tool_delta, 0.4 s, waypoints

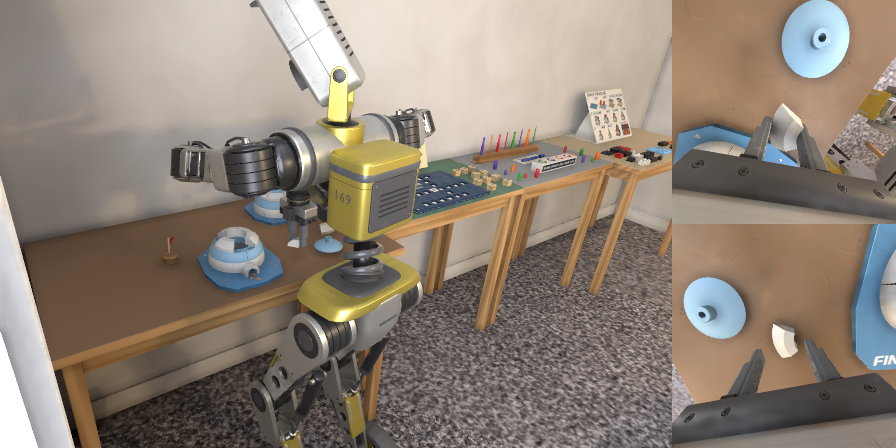R 6 649 1381, 0 100 0, -68 0 74, 56. L -76 644 1204, 0 100 0, 71 0 -71, 35. Base. Camera 701, 2 44 90, 100 -5 0

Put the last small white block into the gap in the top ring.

R500500500 L437458431500499466495 B500500500
